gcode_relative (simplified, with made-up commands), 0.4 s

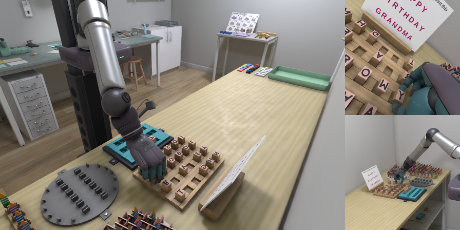R 708 -241 40, 0 0 -100, 100 4 0, 14, tips 15 26 124, 15 67 126, 6 43 74, -10 40 66, -21 39 60. Camera 1024 -537 503, -55 66 -51, 76 65 2

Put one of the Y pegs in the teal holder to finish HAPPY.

G91 G1 X0.1 Y0.2 Z0.0 A0.0 B0.0 C0.0 S7.4
M100 (thumb) -0.2 3.9 1.0
M100 (index) 0.1 -5.6 0.0
